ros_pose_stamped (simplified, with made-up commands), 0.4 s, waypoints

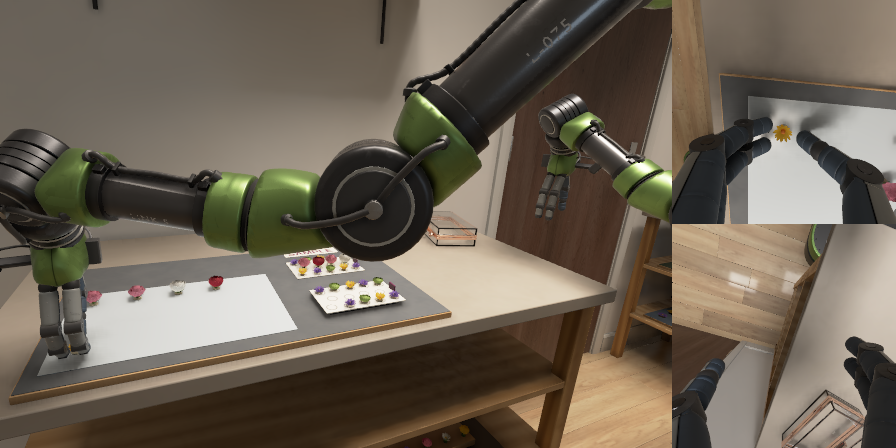R 559 -246 124, -1 0 -100, -42 91 0, 123, tips 0 -71 145, 12 70 146, -12 70 146. L 402 760 36, 0 0 -100, 100 5 0, 24, tips 0 22 145, 12 -20 147, -12 -20 146. Base. Camera -140 607 337, 90 -35 -28, -35 -94 4
right_pose: {position: {x: 0.5590, y: -0.2459, z: 0.1238}, orientation: {x: 0.215, y: -0.977, z: -0.001, w: 0.003}}
right_gripper: {position: 0.1233}
right_thumb: {thumb_x: 0.0000, thumb_y: -0.0708, thumb_z: 0.1454}
right_index: {index_x: 0.0115, index_y: 0.0697, index_z: 0.1465}
right_middle: {middle_x: -0.0115, middle_y: 0.0697, middle_z: 0.1465}
left_pose: {position: {x: 0.4024, y: 0.7599, z: 0.0360}, orientation: {x: 0.691, y: 0.723, z: 0.000, w: 0.001}}
left_gripper: {position: 0.0243}
left_thumb: {thumb_x: 0.0000, thumb_y: 0.0215, thumb_z: 0.1453}
left_index: {index_x: 0.0115, index_y: -0.0200, index_z: 0.1470}
left_middle: {middle_x: -0.0115, middle_y: -0.0199, middle_z: 0.1462}
base: {forward: 0.0000, left: 0.0000, turn_left: 0.000}

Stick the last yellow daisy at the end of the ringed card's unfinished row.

right_pose: {position: {x: 0.5589, y: -0.2464, z: 0.1237}, orientation: {x: 0.215, y: -0.977, z: -0.002, w: 0.002}}
right_gripper: {position: 0.1242}
right_thumb: {thumb_x: 0.0000, thumb_y: -0.0710, thumb_z: 0.1453}
right_index: {index_x: 0.0115, index_y: 0.0704, index_z: 0.1467}
right_middle: {middle_x: -0.0115, middle_y: 0.0704, middle_z: 0.1467}
left_pose: {position: {x: 0.4025, y: 0.7601, z: 0.0304}, orientation: {x: 0.691, y: 0.723, z: 0.002, w: 0.000}}
left_gripper: {position: 0.0247}
left_thumb: {thumb_x: 0.0000, thumb_y: 0.0212, thumb_z: 0.1455}
left_index: {index_x: 0.0115, index_y: -0.0194, index_z: 0.1469}
left_middle: {middle_x: -0.0115, middle_y: -0.0200, middle_z: 0.1462}
